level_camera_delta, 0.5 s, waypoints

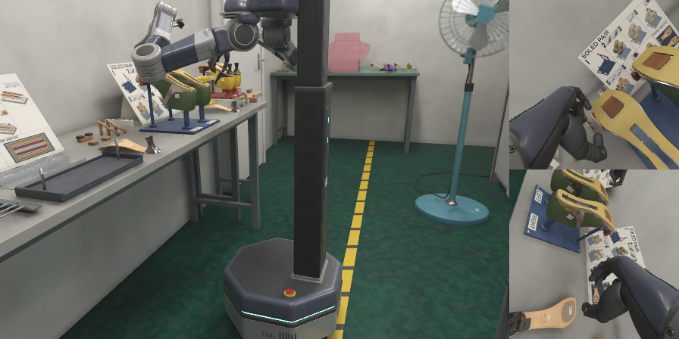R -181 136 1942, -22 95 22, -78 -4 -62, 40, tips 15 19 124, 24 73 125, 6 74 125, -10 40 66, -22 39 60. L -410 99 1554, -6 100 8, 82 9 -56, 30, tips 16 -16 107, 16 -78 108, 7 -44 74, -10 -39 64, -21 -39 57. Base. Camera 1203, -1 32 95, 100 3 0

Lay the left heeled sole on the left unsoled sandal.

R537548521485552485498t500501500i500499500m500500500r500500500l501500500 L497491431487561526499t500500500i500500500m500500500r500499502l500500502
